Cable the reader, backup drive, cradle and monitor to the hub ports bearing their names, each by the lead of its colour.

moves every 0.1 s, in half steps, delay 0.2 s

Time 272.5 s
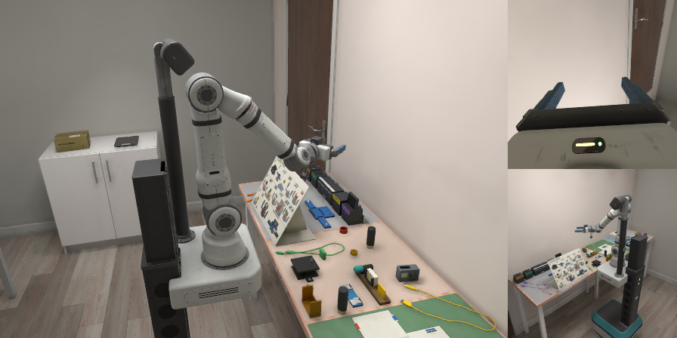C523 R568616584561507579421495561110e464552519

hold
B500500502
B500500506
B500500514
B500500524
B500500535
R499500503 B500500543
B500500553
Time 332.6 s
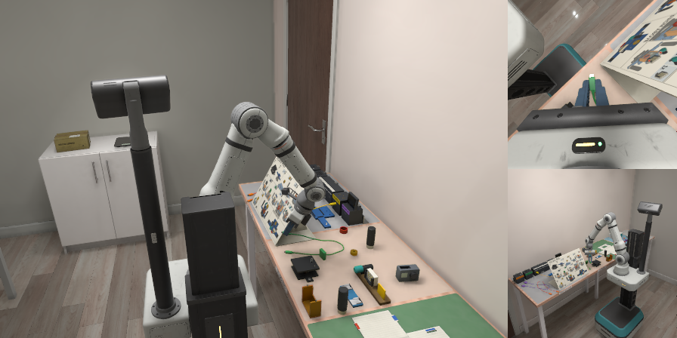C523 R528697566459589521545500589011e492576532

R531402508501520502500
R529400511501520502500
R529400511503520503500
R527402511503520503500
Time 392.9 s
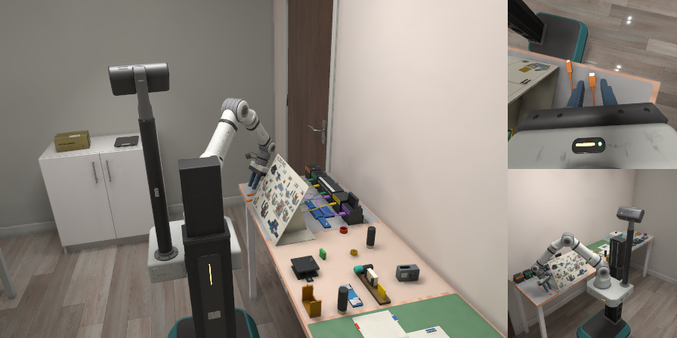C523 R492716696463590478449500586030e478600652

R499528498
R499522498
R500514500
R500508500
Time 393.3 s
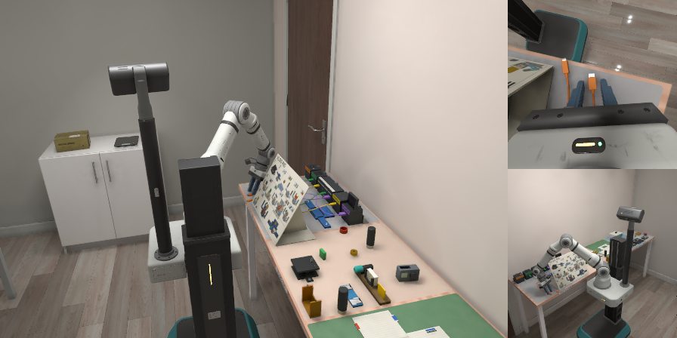C523 R491722695463590478449500586030e479603654

hold
R500504500500500500470
hold
hold
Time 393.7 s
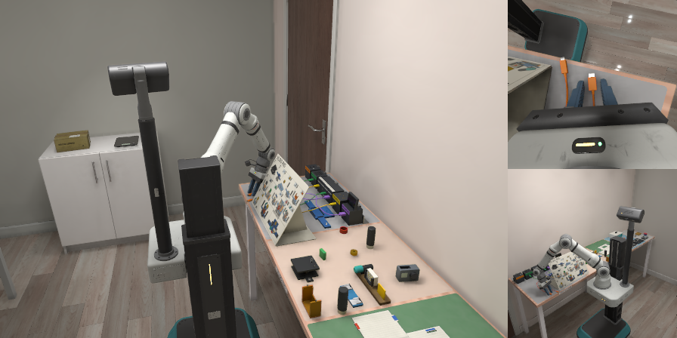C523 R491723695463590478449500586030e479603654

hold
hold
hold
hold
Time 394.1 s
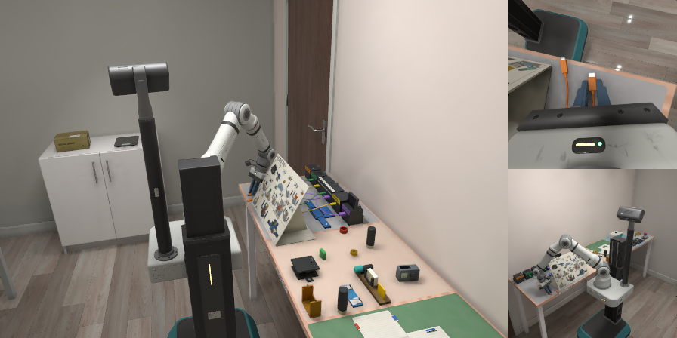C523 R491723695463590478449500586014e479603654

hold
R498500501
R498496501
R498490501500502500500
R500482500500506500500
R503476501501510502500
R503472503501512502500
R503470503499514503500
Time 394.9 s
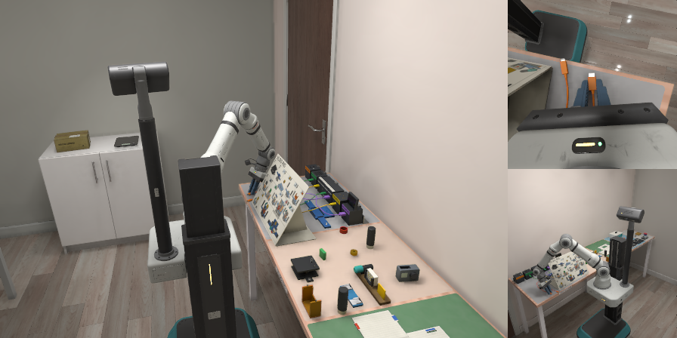C523 R491721695462590479451500587014e479601652

R504466505498516501500
R506460506500520500500
R506454506501522502500
R506450506499526503500
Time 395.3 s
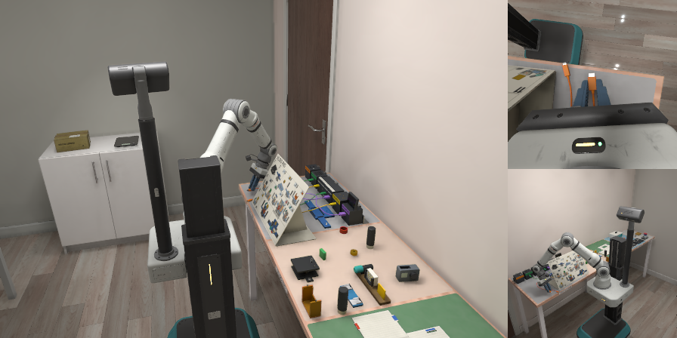C523 R491716696459589482459500591014e479599650

R507448508499528503500
R508444510499532503500
R510440511499534503500
R511436513501536502500
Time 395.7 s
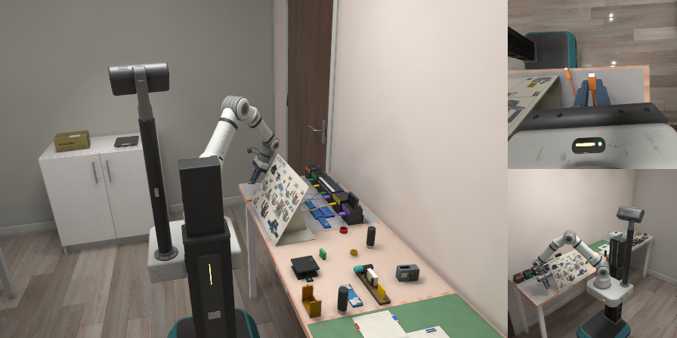C523 R493705698455589490478500598014e478593643

R511438513501538504500
R511438513501540504500
R513438512499540504500
R513438512499540503500
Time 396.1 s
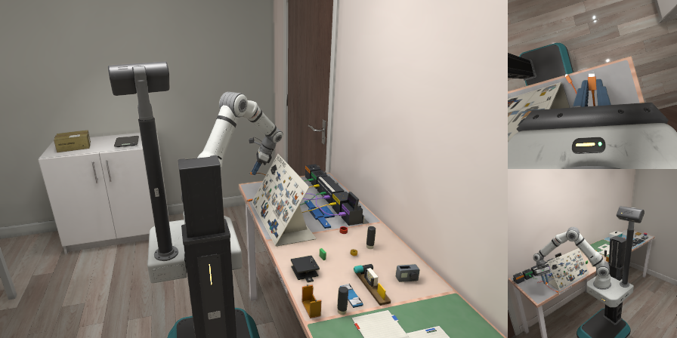C523 R495692700453588503504499600014e476588636

R511438513501540502500
R511438513501540502500
R510438511501540504500
R510438511501540504500
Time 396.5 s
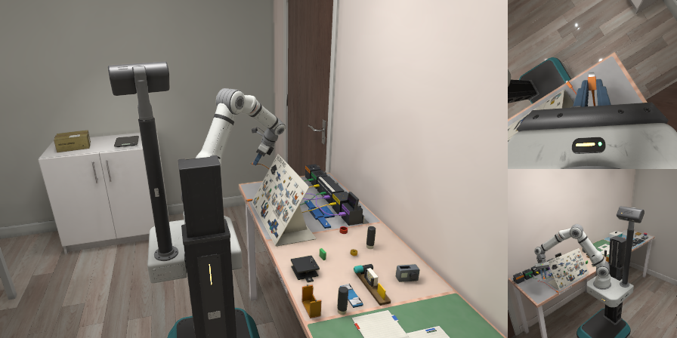C523 R498679703454587516532499595014e473583629

R510436511501540502500
R509436512501540502500
R509436512503538501500
R508438510503538503500
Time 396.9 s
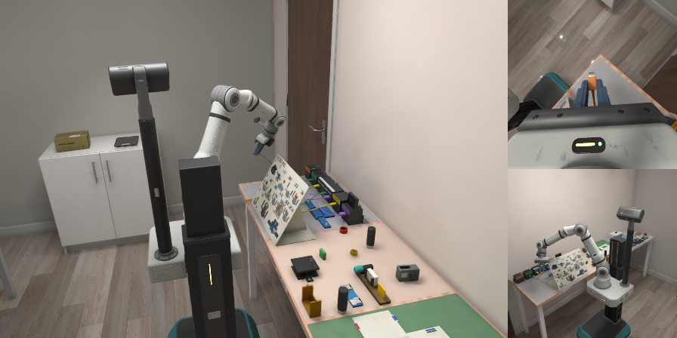C523 R500668705458586528555500584014e469579624

R507436508503540503500
R507438508501540502500
R508436510501540502500
R508436510503540501500
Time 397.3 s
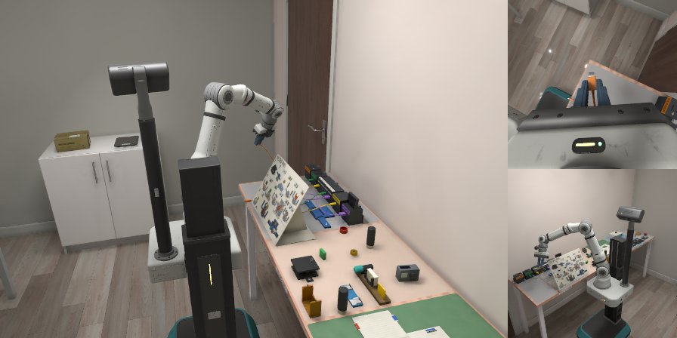C523 R502654707467585542578499562014e462574615

R507436508503540501500
R509436507503540501500
R510436509503540501500
R510438509502540499500
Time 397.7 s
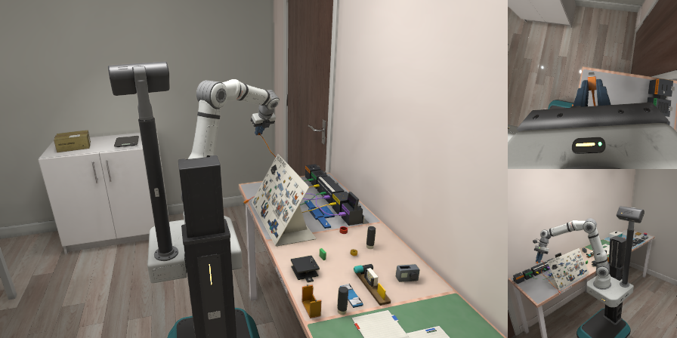C523 R503641708480584550592500538014e456572608

R509436507502540499500
R508436505504540501500
R511436507504540501500
R510438505502540499500
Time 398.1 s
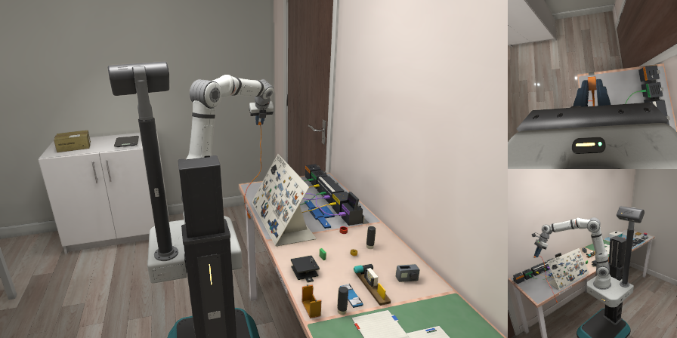C523 R505629710493583555599499514014e452570605

R508438505502540499500
R508438505502540499500
R510436503504540499500
R510436503504540499500
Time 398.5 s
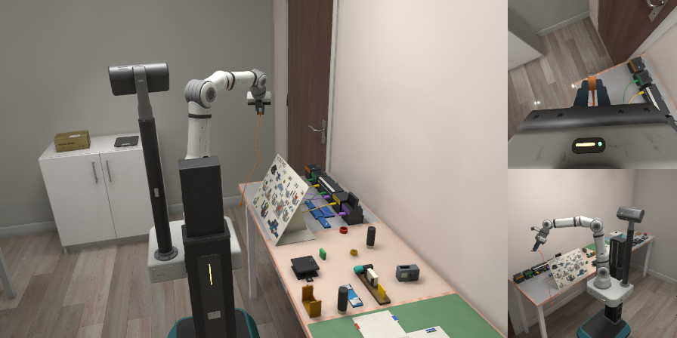C523 R507615711511582557598499483014e448569601

R510436503502540499500
R507436502502540499500
R507438502502540499500
R506436500504540499500
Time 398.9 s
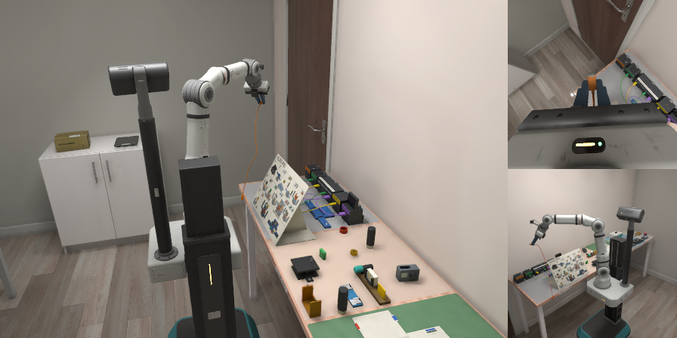C523 R509603712525581554591499459014e447569601

R508440499502538499500
R504462501502526499500
R503486501
hold
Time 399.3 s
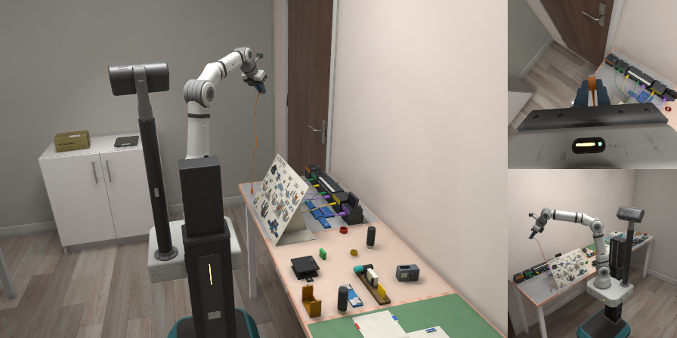C523 R510591712539579546577500436015e448570604

hold
hold
hold
hold
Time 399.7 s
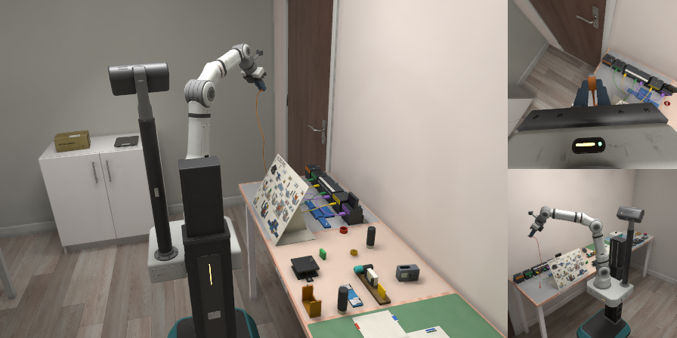C523 R510589712542579545573500432015e448570605

hold
R503478501499516498500
R505456502501532497500
R504450505501540497500
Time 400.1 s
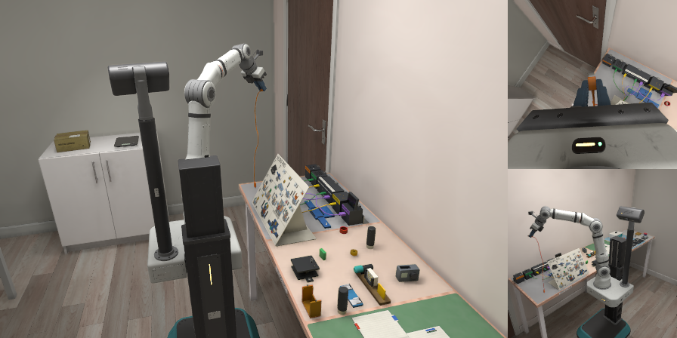C523 R510589712542579545573500432015e448570605

R503460503501540497500
R504468501501540497500
R503476501501540497500
R503482503501536497500
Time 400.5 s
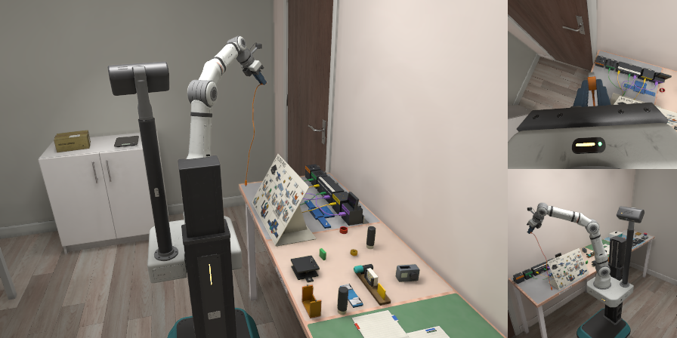C523 R511580712554578532552499414015e450572615

R503488503501534497500
R503492503501530497500
R501496504499528498500
R501500504499524498500
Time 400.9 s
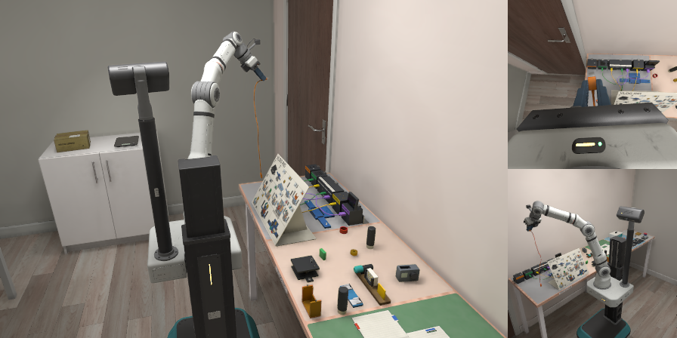C523 R512576713561577520531500405015e451575623

R501506504499522498500
R501510502499520498500
R501512502499516498500
R501514502499514498500
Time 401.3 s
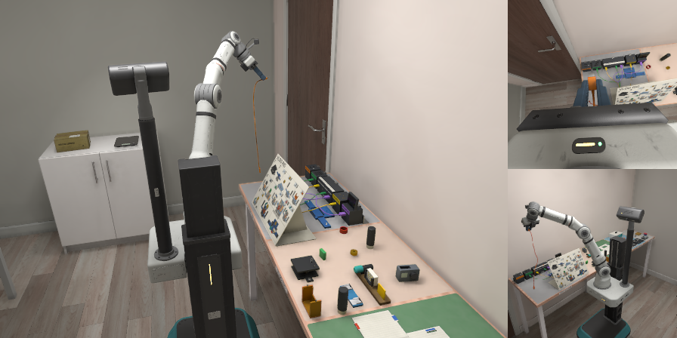C523 R512576713564576508514500401015e452578631

R500514500502510499500
R500512500502508499500
R499508498500504500500
hold
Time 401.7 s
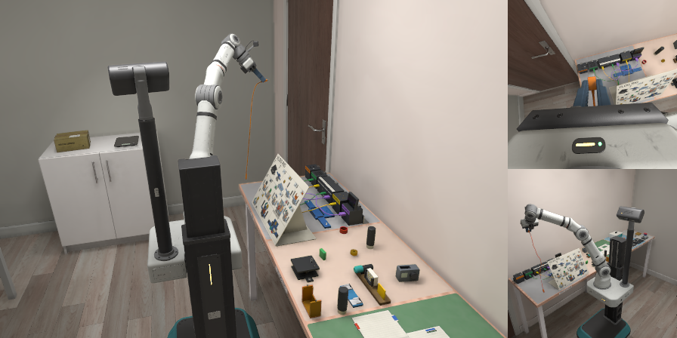C523 R512579714566576502503500400015e452580634

hold
hold
hold
hold
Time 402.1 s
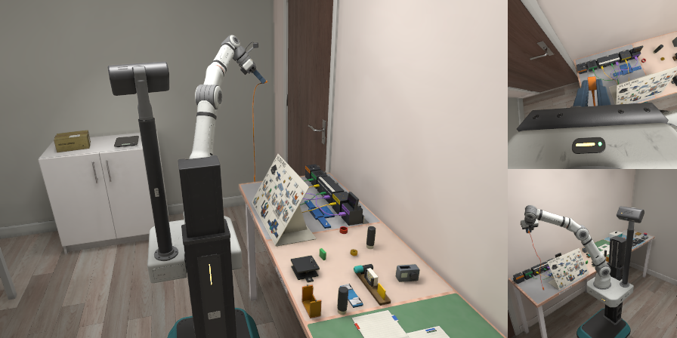C523 R512580713566576501501500400015e452580634

hold
hold
hold
hold
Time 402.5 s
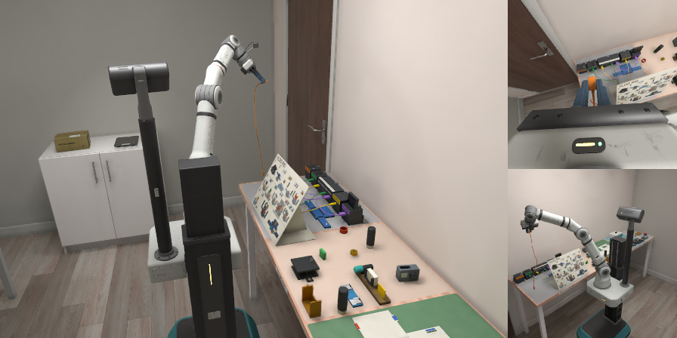C523 R512580714566576501502500400015e452580634

hold
hold
hold
hold
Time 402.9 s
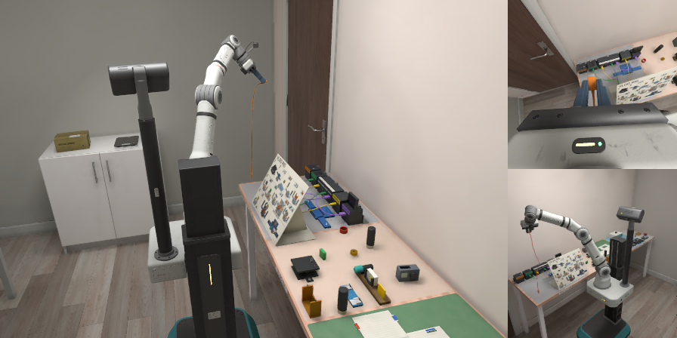C523 R512580714566576501502500400015e452580634

hold
hold
hold
hold
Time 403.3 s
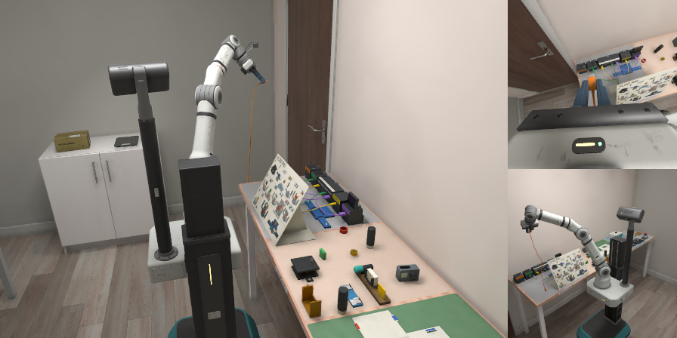C523 R512580714566576501502500400015e452580634

R502510499
R504524499
R508548497
R511566496
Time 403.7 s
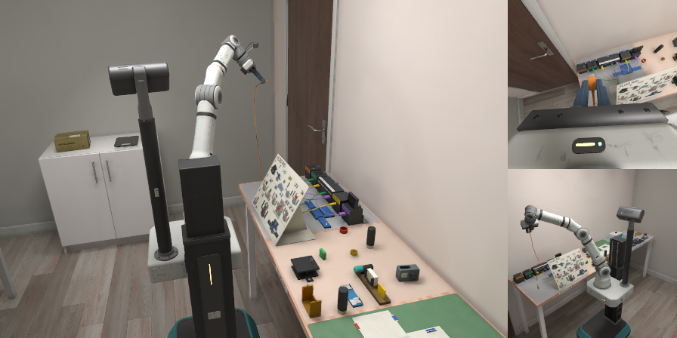C523 R512582714566576501502500400015e452579633

R521584493
R528590490
R536594487
R538594488
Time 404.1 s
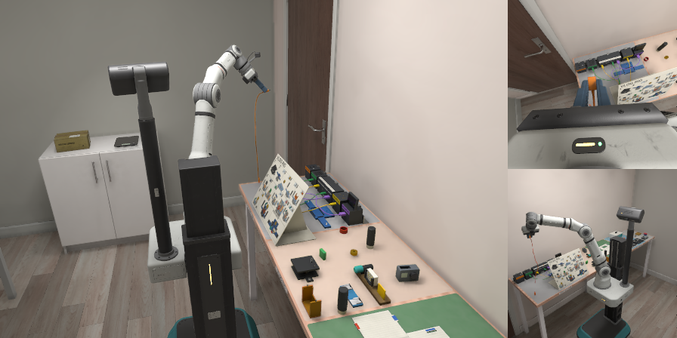C523 R515593713566575501502500400015e451577627

R544594486500502500500
R548594485
R551594482
R553592481
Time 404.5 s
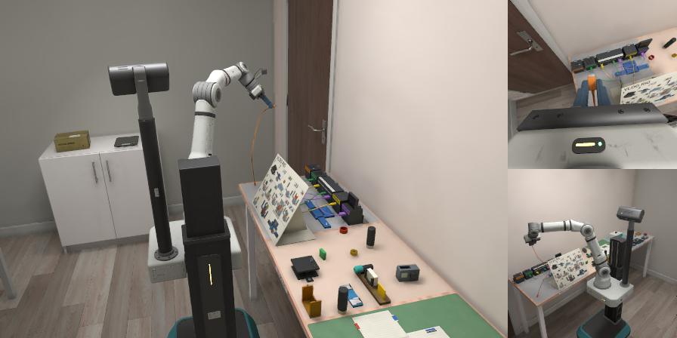C523 R522613710566575500501500400015e452575623

R553590481
R553590483
R553590481
R555590480
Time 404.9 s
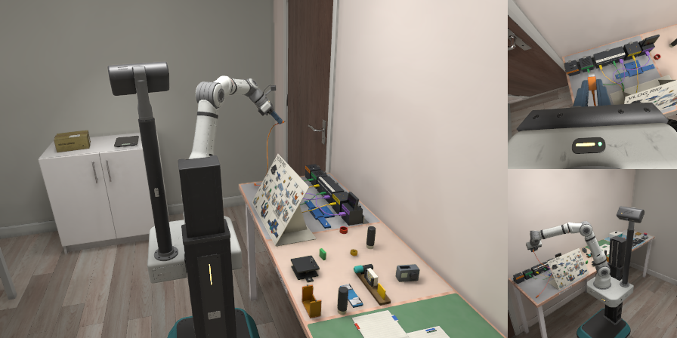C523 R533632707566575500501500400015e456576623

R556588478
R555588480501498502500
R555586482
R558582485499496504500
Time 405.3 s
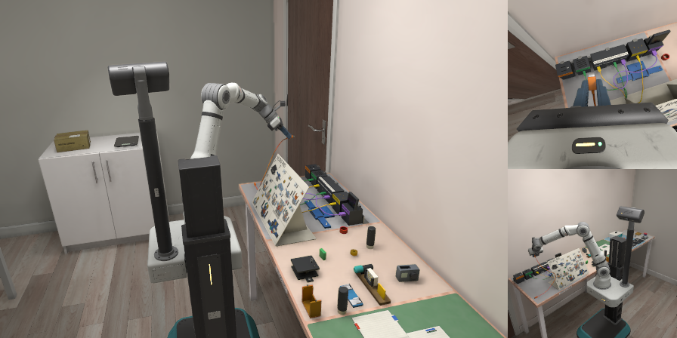C523 R546653702566576500501499400015e463579627

R562578488500496506500
R564572494501494508500
R560568495500492511500
R555568493500490511500
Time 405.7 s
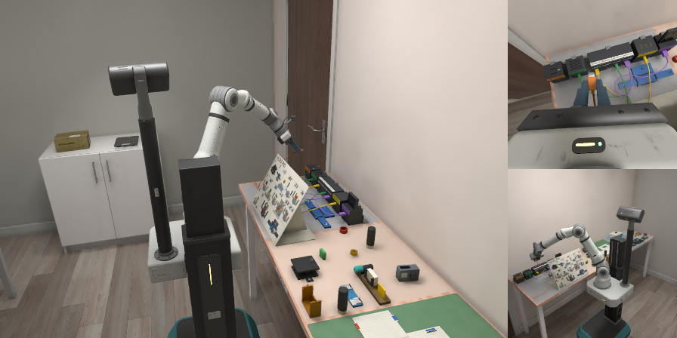C523 R556667699563578502503499400014e470582630

R546568487500488511500
R540568481498488513500
R528570473498490513500
R519574465498490511500
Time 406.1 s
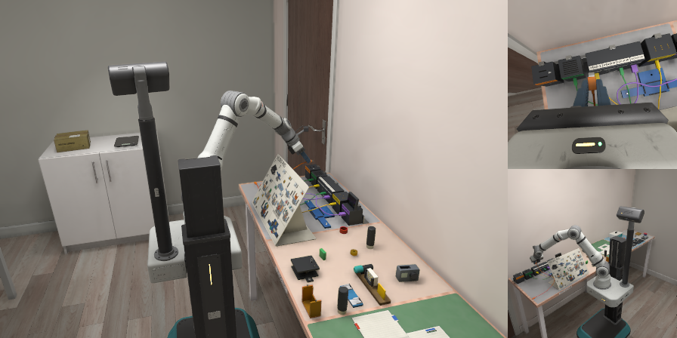C523 R568683697556583506511500401014e482589635

R507574459498490511500
R502570459499490509500
R502564463499494509500
R504558469498496507500
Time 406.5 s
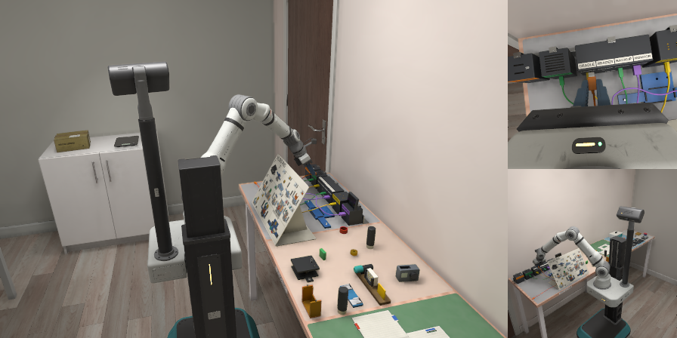C523 R572698690548587508518499402014e489593634

R504548477499496504500
R505540483
R507528489
R506522494
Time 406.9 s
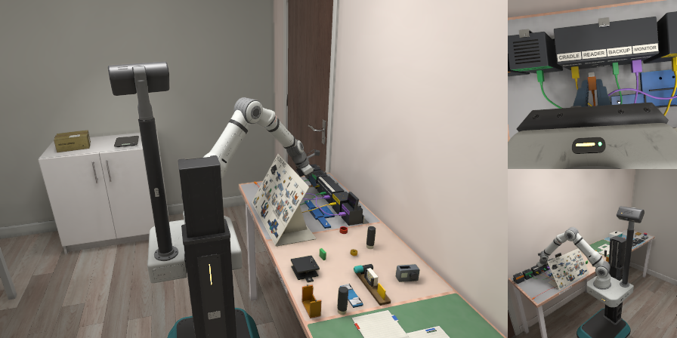C523 R573710684544589509522500402014e493596634

R505516496
R504510499
hold
hold
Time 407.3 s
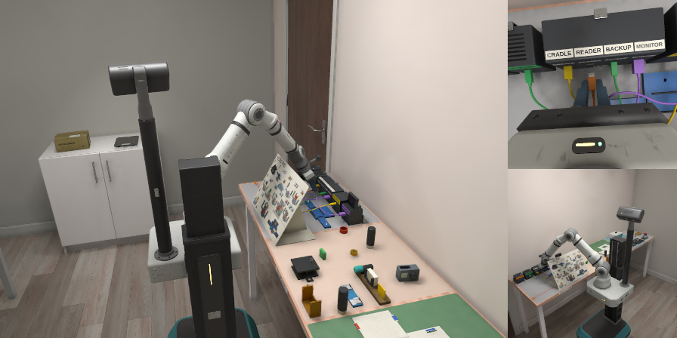C523 R574714683544589510522500402014e495598635

hold
R504498501
R508498504
R512498504499500503500
R514498503
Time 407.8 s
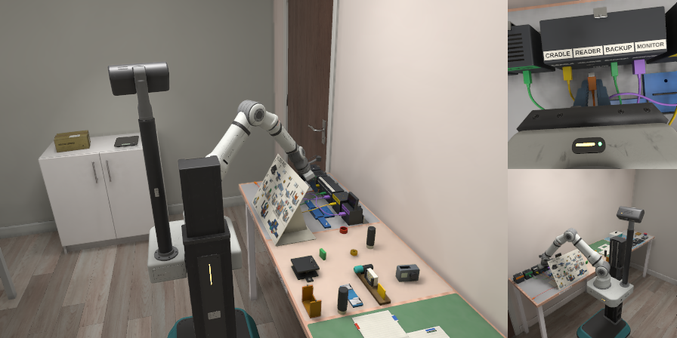C523 R574714683544589510522500402014e495598635

R514498503
R511498502
R510498505
R511500502
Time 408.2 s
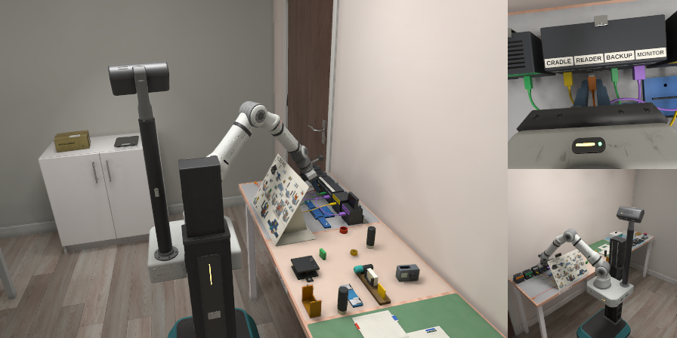C523 R577714684543590509522499402014e497600635

R511500502
R514500503
hold
hold
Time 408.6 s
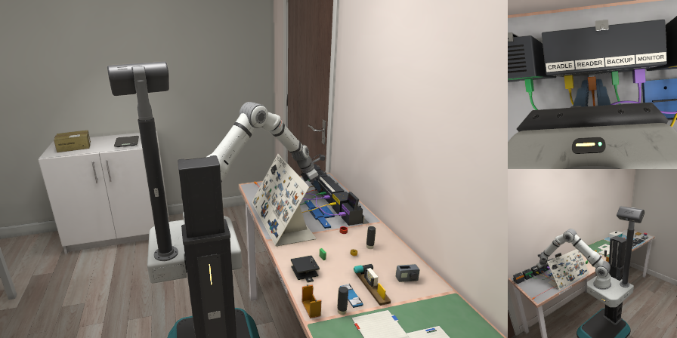C523 R578714684543590509522499402014e498601636

hold
R514500503
R518500504502500495500
R525502506504500492500
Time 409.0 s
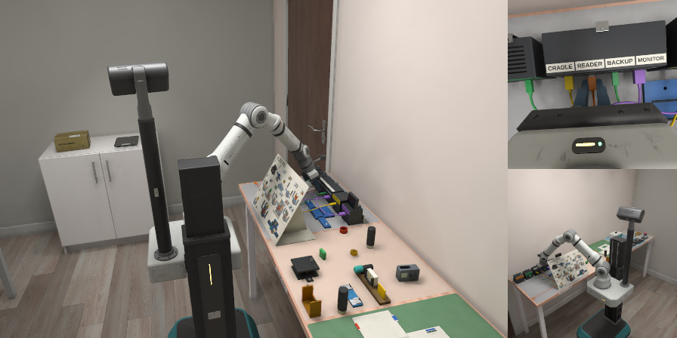C523 R578714684542590509522499402014e498601636

R534502507503500490500
R541502508503500490500
R544502510
R535500509
